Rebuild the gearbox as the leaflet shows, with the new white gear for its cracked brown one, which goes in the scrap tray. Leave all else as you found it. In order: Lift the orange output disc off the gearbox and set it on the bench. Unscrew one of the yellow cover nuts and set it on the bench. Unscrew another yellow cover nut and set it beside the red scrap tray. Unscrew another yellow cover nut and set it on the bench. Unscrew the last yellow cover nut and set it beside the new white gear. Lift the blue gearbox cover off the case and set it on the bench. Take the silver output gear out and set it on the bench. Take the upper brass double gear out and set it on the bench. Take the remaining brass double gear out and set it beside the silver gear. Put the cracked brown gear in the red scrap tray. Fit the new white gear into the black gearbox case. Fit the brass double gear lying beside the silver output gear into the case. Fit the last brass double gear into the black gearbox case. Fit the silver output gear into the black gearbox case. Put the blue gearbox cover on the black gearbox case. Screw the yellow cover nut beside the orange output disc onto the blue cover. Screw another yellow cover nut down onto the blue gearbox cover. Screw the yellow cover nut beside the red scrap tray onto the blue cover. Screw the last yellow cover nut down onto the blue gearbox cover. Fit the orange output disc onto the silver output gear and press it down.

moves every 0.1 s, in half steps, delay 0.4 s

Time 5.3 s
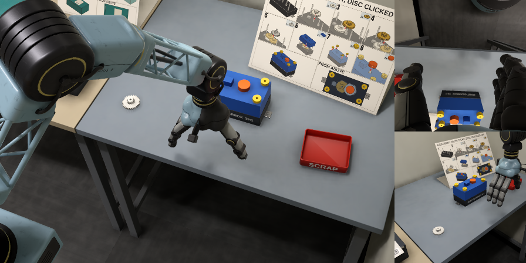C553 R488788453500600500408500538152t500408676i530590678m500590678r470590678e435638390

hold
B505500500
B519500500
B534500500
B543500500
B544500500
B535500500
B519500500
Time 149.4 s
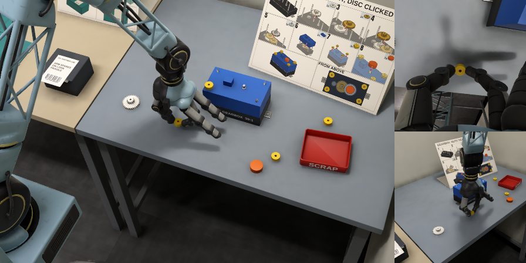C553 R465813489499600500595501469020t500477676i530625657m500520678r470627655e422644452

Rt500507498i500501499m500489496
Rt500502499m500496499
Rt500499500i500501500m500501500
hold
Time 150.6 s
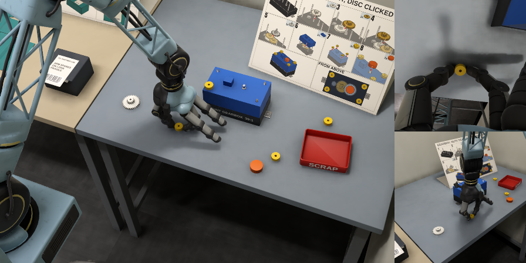C553 R465816489500600500595500470027t500474676i530622659m500524678r470627655e423645453

R500498500i500504496m500499500
R500486500t500506499i500501499m500492498r500497503
R500470500500508500500t500511498i500495504m500485496r500493506
R502448500500542500500t500513497i500493506m500483495r500491507
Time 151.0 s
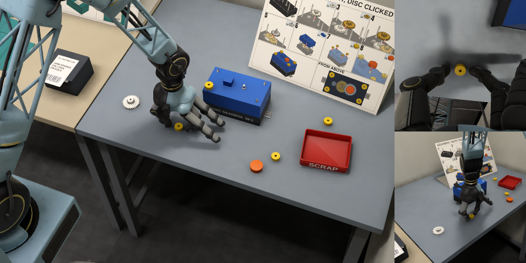C553 R465816489500600500595500470039t500466676i530621660m500529678r470624657e423645453

R505432503500580500500t500499501i500502498m500506502r500502498
R512428511500598500500
R517432514500598500500
R524438520498596501500e455490510
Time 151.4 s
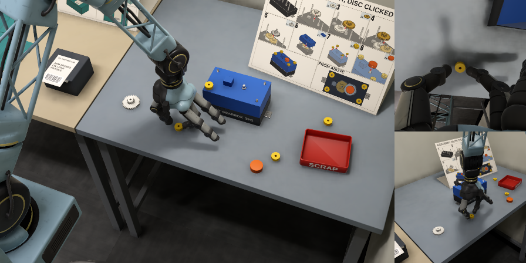C553 R465810489500600500591500458020t500474674i530620661m500517675r470619662e419642451

R529442523498594500500
R536452529498592500500
R541460534500592500500
R549470538500592500500
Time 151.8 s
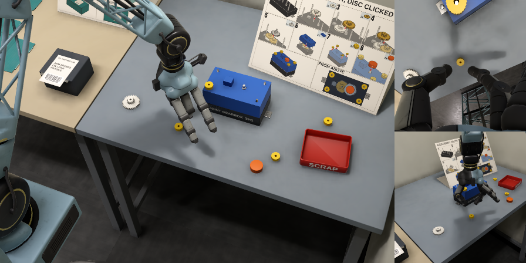C553 R469795492500600501540501408035t500470676i530624657m500528678r470624658e406637452

R554480539500594500500
R554494543500596500500
R552510541500596500500
R540526532500580500500
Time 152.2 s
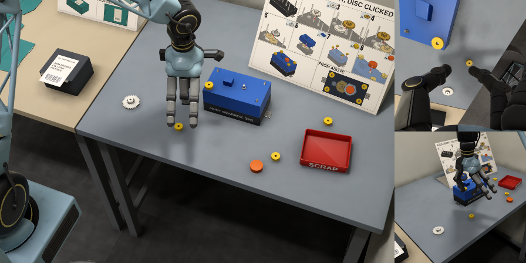C553 R478786499500600500472500404036t500469676i530625657m500528678r470624657e401640459

R523540516500544500500e500548551
R507540504e493536537
R500522500
R500506498500498498500
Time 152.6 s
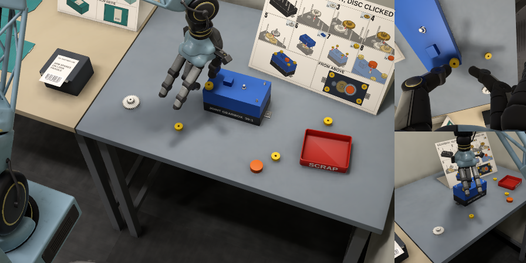C553 R488787507499600500418499443036t500469676i530625657m500528678r470624657e401651472

R500498498
hold
hold
Rt500506500i500502499m500495500r500502498
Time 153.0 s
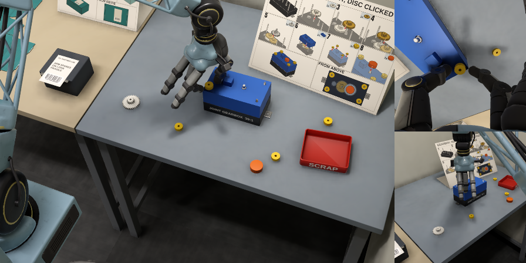C553 R489792508500600500415500448036t500469676i530625657m500528678r470624657e400656477

Rm500493498
Rt500507500m500493498
Rt500507500i500502498m500493498
Ri500502498m500493498
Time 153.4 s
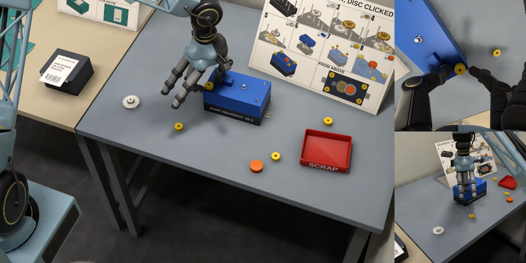C553 R489792508500600500415500448036t500469676i530625657m500528678r470624657e400656477

Rt500505500m500493498
Rt500507499i500502498m500493497
Rt500509498
Rt500510498
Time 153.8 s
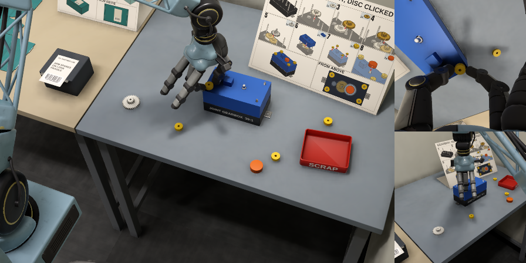C553 R489792508500600500415500448021t500477677i530626655m500520676r470626655e400656477

Rt500511497m500493498
Rt500511496
hold
R499502498500494500500
R499502498500460500500
R497502497500424500500
R499500498500406502500
R499500496500402502500
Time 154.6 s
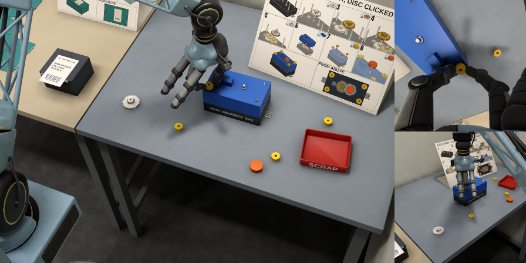C553 R489792508500600500415500448019t500479676i530628654m500521677r470626655e400656477

R499502496500400500500
R499500496500400500500
R499502496500400500500
R501502496500400500500
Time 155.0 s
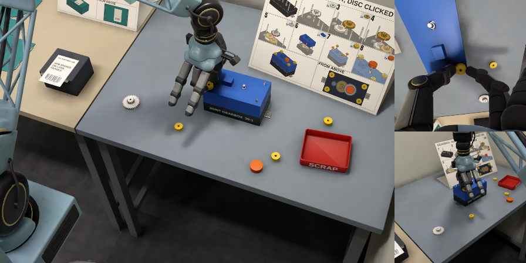C553 R489792508500600500454500411019t500479676i530628654m500521677r470626655e406652471

R501500496500400500500
R503502497500400500500
R503502497500400500500
R503500497500400500500
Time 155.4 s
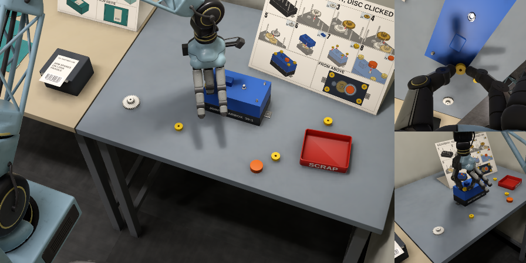C553 R489792508500600500526500403019t500479676i530628654m500521677r470626655e413648464

R505502497500402500500
R505502497500402500500
R505500497500400500500
R504500499500400500500t500501500
